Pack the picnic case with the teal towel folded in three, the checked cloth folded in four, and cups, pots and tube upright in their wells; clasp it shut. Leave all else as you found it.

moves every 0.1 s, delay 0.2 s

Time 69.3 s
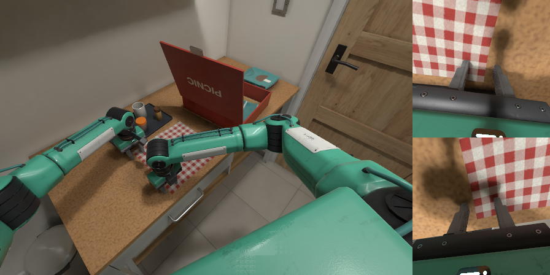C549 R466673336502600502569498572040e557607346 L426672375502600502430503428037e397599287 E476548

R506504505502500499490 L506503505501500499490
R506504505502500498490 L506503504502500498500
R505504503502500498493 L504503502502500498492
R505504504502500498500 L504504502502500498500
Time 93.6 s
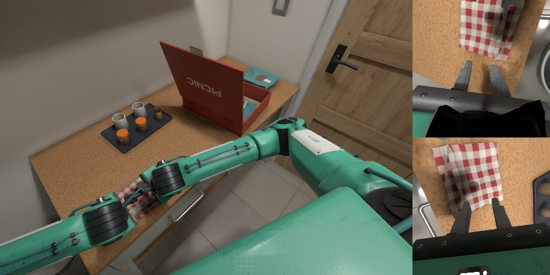C549 R452658327456585530440448561037e561609345 L434653306476588541562547437033e364611242 E476548

R484504504492500488500 L477492482487499487500e479476469
R484504505491501488500 L477492483487499487500
R484505505491501488505 L474492484487500487505
R485506506491501489500 L468490485491500491500
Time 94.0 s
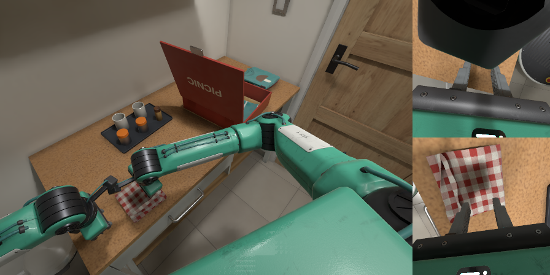C549 R445660329472594519433467566040e549605347 L424650298494597523569520430036e354601228 E476548

R485507505492501489503 L461488486495500495500
R487509504492501489500 L459488488
R487510503492500489500 L461489491499500499503
R489510503493500490500 L470492494
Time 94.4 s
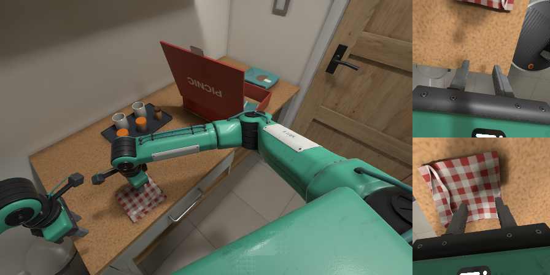C549 R438663331489599506430488570048e535604345 L410646292508599509570501429041e348591214 E476548

R492507503494501492500 L479494497
R497504502 L489497498
R500501500499500499503
hold
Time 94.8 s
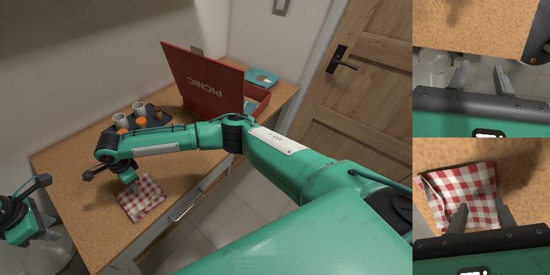C549 R434667333504600495430507571048e524603342 L397643289509599509570500429044e346584204 E476548

hold
R501499500
hold
hold
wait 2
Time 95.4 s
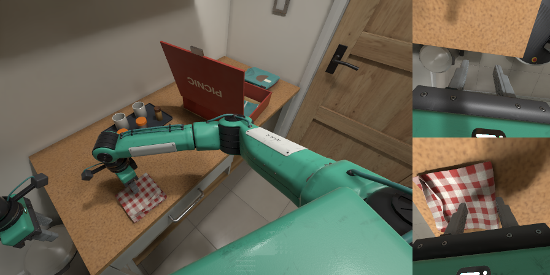C549 R433668333506600494430508571051e523603341 L396642289509599509570500429044e346584203 E476548

L502499500
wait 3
R497503506
R493507511
R493509510
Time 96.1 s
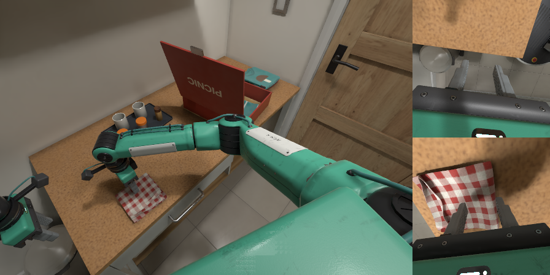C549 R433668333506600494430508571051e523603341 L396643289509599509570500429044e346584203 E476548

R496509505
R500510502
R501509501 L502498499
R501505500
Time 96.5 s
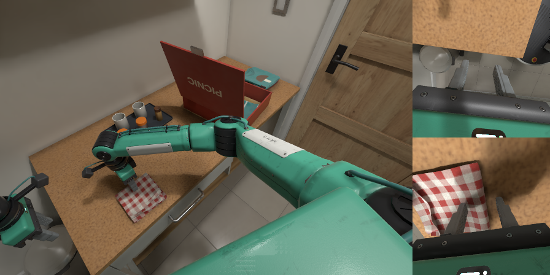C549 R430671337506600494430508571051e520604339 L396643289509599509570500429044e346584203 E476548

R501503499500501500500
hold
hold
R502503498
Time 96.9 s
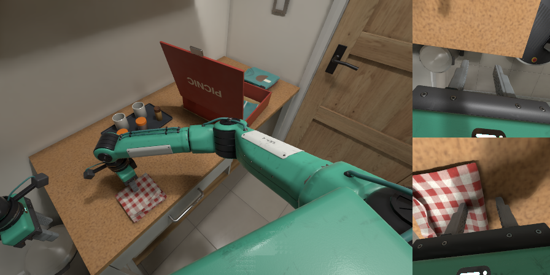C549 R430673338505600495430507571050e519605339 L396642289509599509570500429044e346584203 E476548

R503503497499500499494
R504503497
R504503496498500499495
R505503495
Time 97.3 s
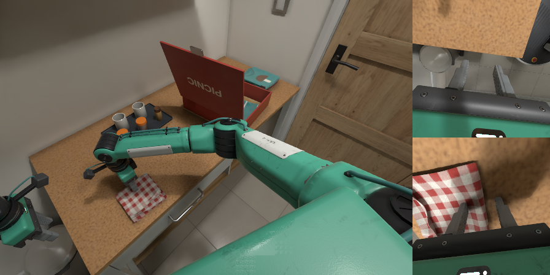C549 R430673337505600495431507572045e519605339 L396642289509599509570500429044e346584203 E476548

R506503495498500498494e497499500
R506503494
R506503494497500497493
R506503494
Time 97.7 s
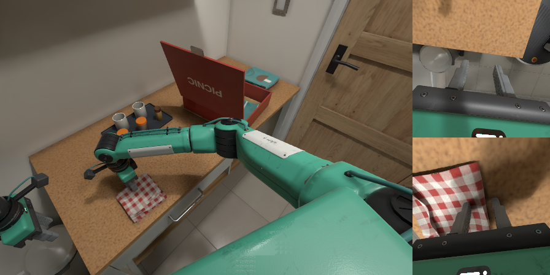C549 R431673337505600495431508572037e520604339 L396642289509599509570500429044e346584203 E476548

R506503494496500497492
R507503494495500496500
R507503493495500495490
R508504493496500496500
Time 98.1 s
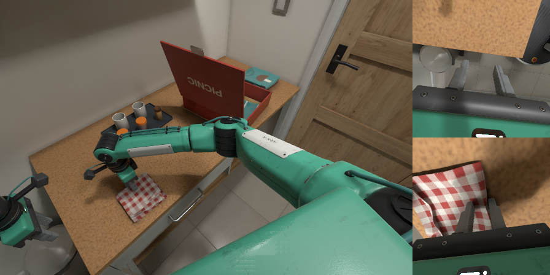C549 R431673336507599492431510572026e520604340 L396642289509599509570500429044e346584203 E476548

R507504493497500497491
hold
R505504495498500499494
R504504496499500499495
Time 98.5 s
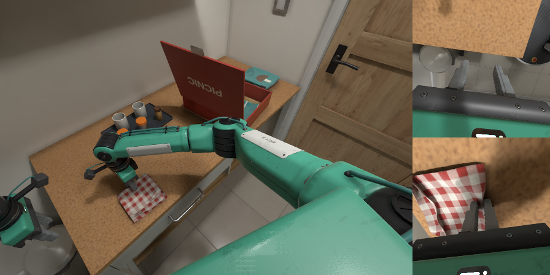C549 R433673335511599489431516571011e519604339 L396642289509599509570500429044e346584203 E476548

hold
R503505498500500499495
R504504498499500500495
R505498496
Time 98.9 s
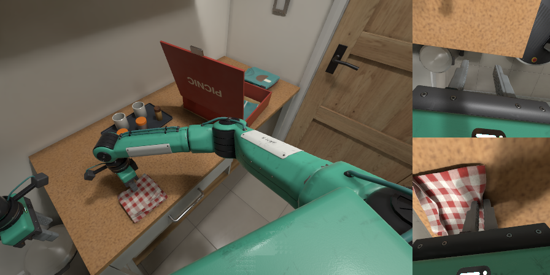C549 R433673334512599488432517571009e519604339 L396642289509599509570500429044e346584203 E476548

R507493494
R508488494
R508487495
R504489497
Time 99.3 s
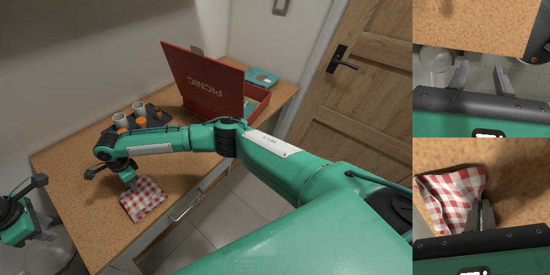C549 R434671333512598487431517571004e520604340 L396642289509599509570500429044e346584203 E476548

hold
hold
R501499499
hold
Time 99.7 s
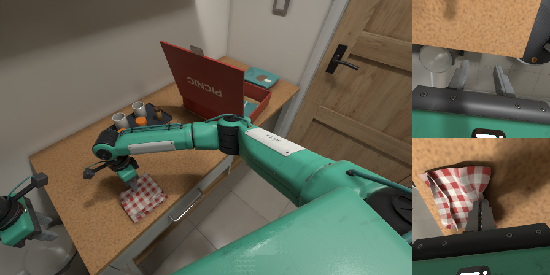C549 R436667332512598487432518571003e522603341 L396642289509599509570500429044e346584203 E476548

hold
R504489497502500501500
R507478494503500502500
R509468492504500503500
R511463491504500504500
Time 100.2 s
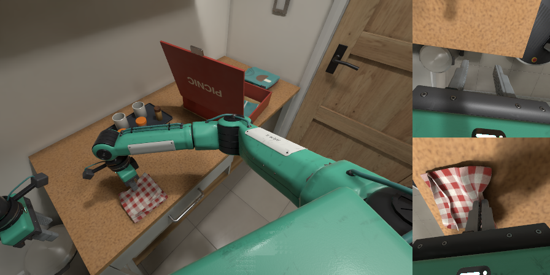C549 R436666331512599488432517571003e522603341 L396642289509599509570500429044e346584203 E476548

R513457491503504504500e514483512
R515453493502509502500
R518451496501514501500
R521452498500517500500
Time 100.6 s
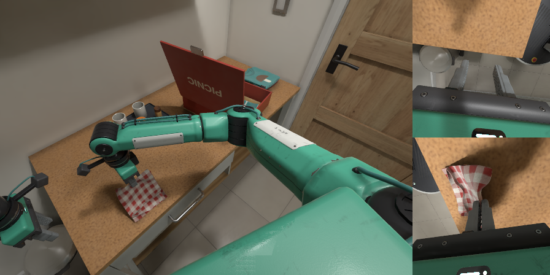C549 R440651328506600493432509573003e528598346 L396642289509599509570500429044e346584203 E476548

R528457501500519500500e523473515
R536464504500519500500e531473515
R544471507499519500500e541481512
R548476508499519500500e548477511
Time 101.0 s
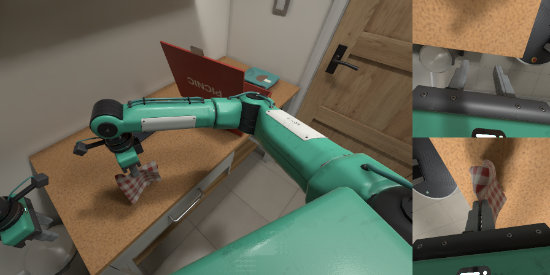C549 R448632327503600494451507587003e536589351 L396642289509599509570500429044e346584203 E476548

R549479508499519499500e547476508
R546480507499518499500e547484504
R541483507499516499500
R536486506500513500500
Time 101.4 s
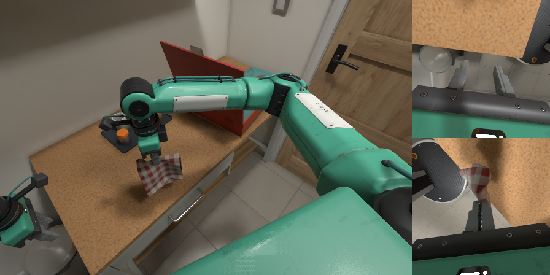C549 R467621330501600493476507597003e555579356 L396642289509599509570500429044e346584203 E476548

R530488505500511500500
R523490504499509500500
R513494502499505499500
R505498500
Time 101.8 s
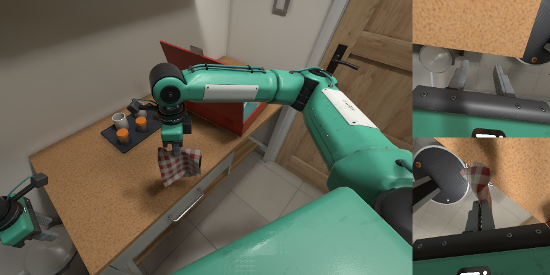C549 R482615333500600493496507600003e571576356 L396642289509599509570500429044e345584203 E476548

hold
hold
hold
hold
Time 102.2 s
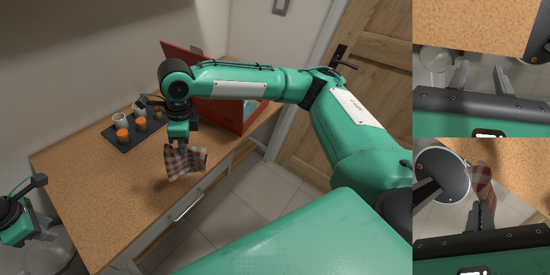C549 R485613334500600492500508600003e574576355 L396642289509599509570500429044e346584203 E476548

hold
hold
B504493500
B512480500
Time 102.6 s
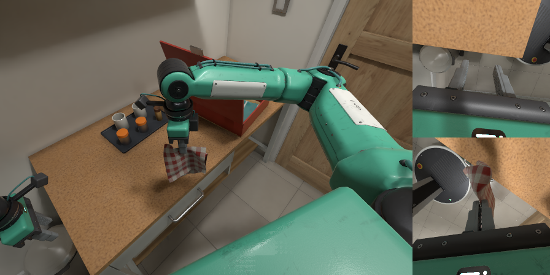C549 R485613334500600492500508600003e574576355 L396642289509599509570500429044e345584203 E476548

B520467501
B525460501
B524460500
B519467500
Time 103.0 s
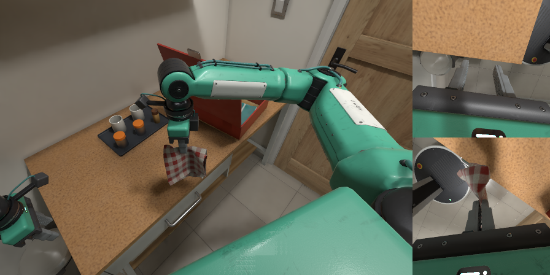C548 R485613335501600493500507600003e576576357 L396642290509599509570500429044e347584205 E476548

B511481500
R498496493501500500500
hold
hold
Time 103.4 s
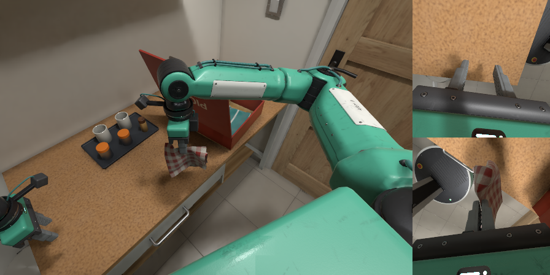C549 R484614333500600492500508600003e572575353 L395642288508599508570500429044e344584200 E476548

hold
hold
hold
hold
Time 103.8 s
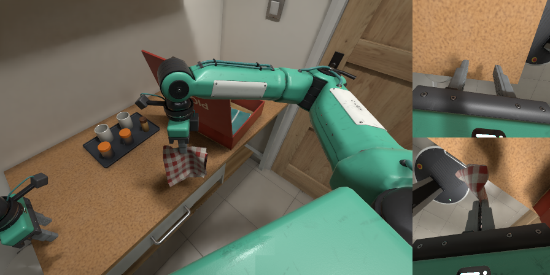C549 R485613334500600493500507600003e575576356 L396642289509599509570500429044e346584203 E476548

R500499498
hold
hold
hold
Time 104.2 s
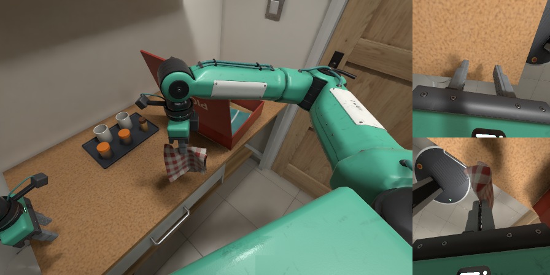C549 R485613334500600492500508600003e574576355 L396642289509599509570500429044e346584203 E476548

R503499499500501500500
R511498500500504500500
R522497500500508500500
R531496501500511500500
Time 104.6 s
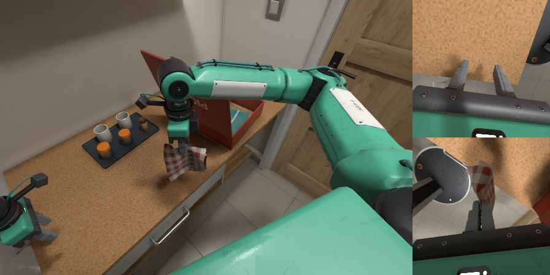C549 R485613334500600492501508600003e574576355 L396642289509599509570500429044e346584203 E476548

R536496501500513500500
R542495502500515500500
R545495503500517500500
R547495504500518500500
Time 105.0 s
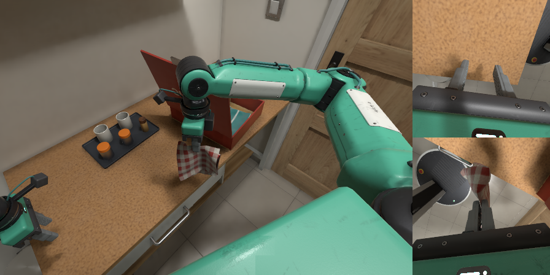C549 R496612334499600493515507599003e587575352 L396642289509599509570500429044e345584203 E476548

R548495505500518500500
R547495507499519500500
R545496512500518500500
R543497518500514500500
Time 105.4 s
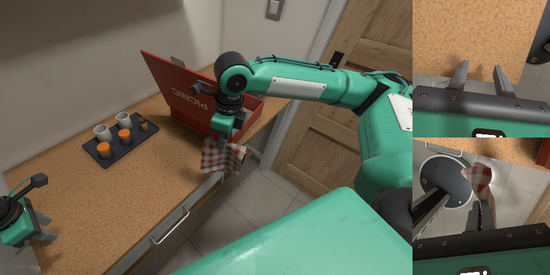C549 R515610336497600493540507591003e608572343 L396642289509599509570500429044e345584203 E476548

R541497522500510500500
R539497527
R536498531
R533498536
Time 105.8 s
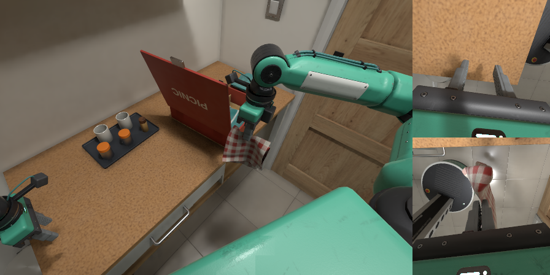C549 R533609344495600494559508581003e626568329 L395642289509599509570500429044e345584203 E476548

R530499539e508495491
R525499541e502497498
R521499542e497499504
R513499542e489502512
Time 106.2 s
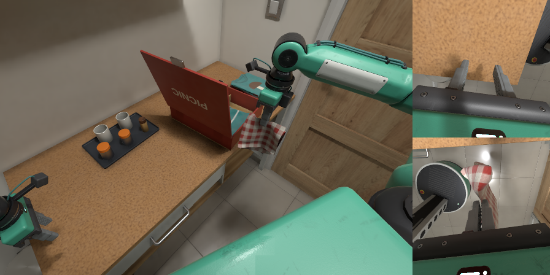C549 R547609359495600493559508580003e633566322 L395642289509599509570500429044e345584203 E476548

R505499541e486504516
R497499538
R491499536
R485498534
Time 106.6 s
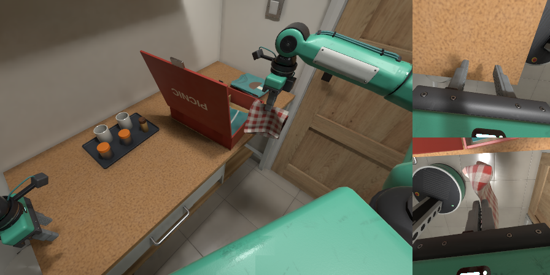C549 R553609377495600493559509580003e630566325 L395642289509599509570500429044e345584203 E476548

R481499532
R477498531
R475498529
R475498528
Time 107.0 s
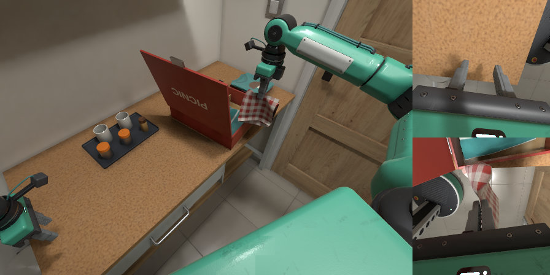C549 R548608392495600493559508580003e620568335 L395642289509599509570500429044e345584203 E476548

R476499528
R477499527e466498520
R478499526e467495518
R481498522e469496516
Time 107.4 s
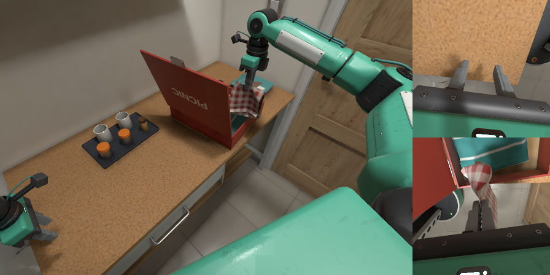C549 R538608404495600493559508580003e607570344 L396642289509599509570500429044e345584203 E476548

R484498518
R488499514
R491499510
R495499505
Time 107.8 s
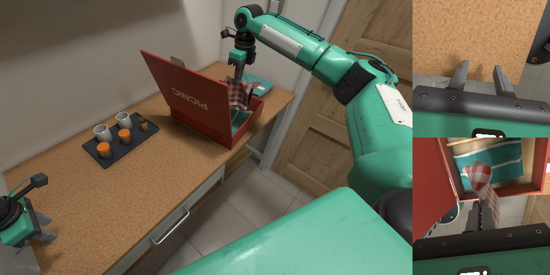C549 R530608414495600493559508580003e595568350 L396642289509599509570500429044e345584202 E476548

hold
hold
hold
hold
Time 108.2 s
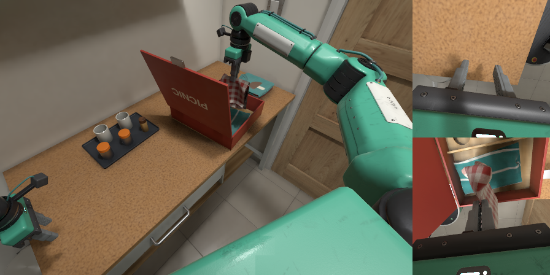C549 R528608417495600494559508580003e591568351 L396642289509599509570500429044e345584202 E476548

hold
R499499499
hold
hold
hold
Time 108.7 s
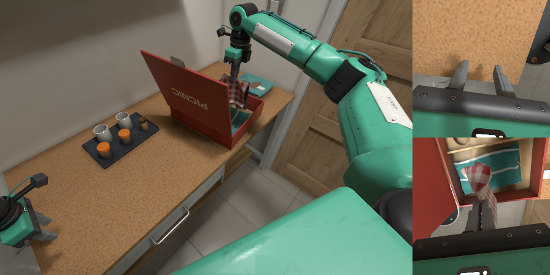C549 R527608417495600494559508580003e591568351 L396642289509599509570500429044e345584202 E476548

hold
hold
hold
hold
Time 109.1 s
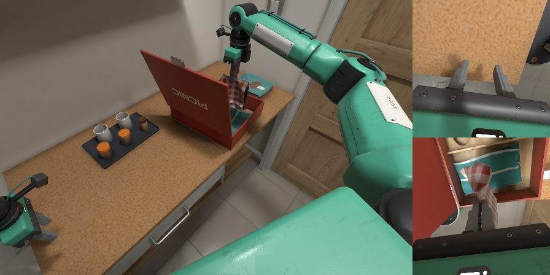C549 R527608417495600494559508580003e591568351 L396642289509599509570500429044e345584202 E476548

hold
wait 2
R499510497
R498521495
R498529494
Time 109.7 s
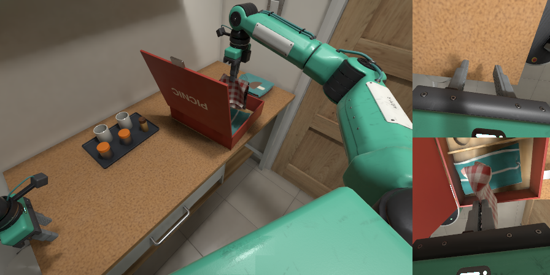C549 R527609417495600494559508580003e591568351 L396642289509599509570500429044e345584202 E476548

R497531494
R496533493
R496533492
R495533492
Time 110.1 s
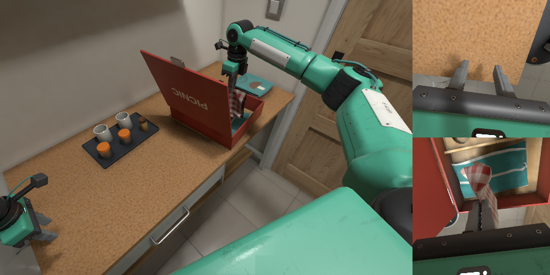C549 R526621415495600494559508580003e591573350 L396642289509599509570500429044e345584202 E476548

R495533492e497512499
R498533496e496511499
R503531502e494511500
R508529510
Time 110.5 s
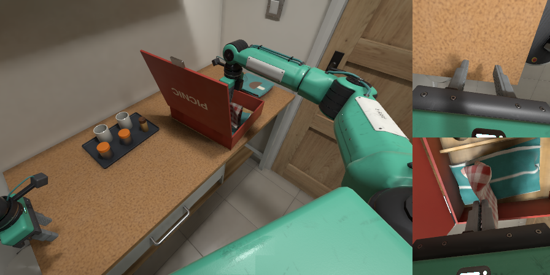C549 R524636412495600494559508580003e592579349 L396642289509599509570500429044e345584202 E476548

R513526516
R516524519500501500500
R516522519
R516522520
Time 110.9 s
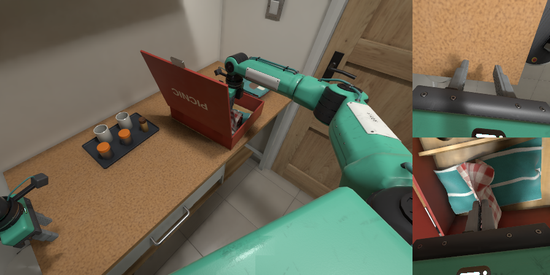C549 R528648418495600494559508580003e590584349 L396642289509599509570500429044e345584202 E476548

R516522519
R513522516
R512521514
R508517510
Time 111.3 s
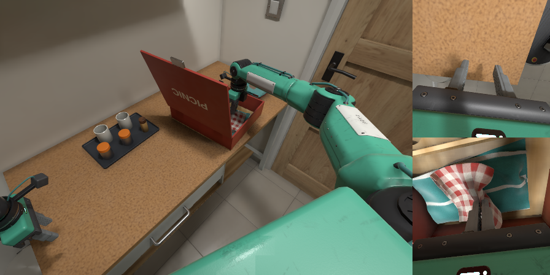C549 R534658426495600493560508580003e584587350 L396642289509599509570500429044e345584202 E476548

R506513507501500500526
R503507503
hold
hold
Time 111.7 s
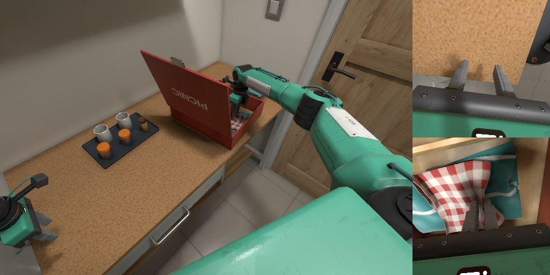C549 R537666430495600494560508580022e578590351 L396642289509599509570500429044e345584202 E476548

R501497499
R501487499
R501474498
R501462493e515484502
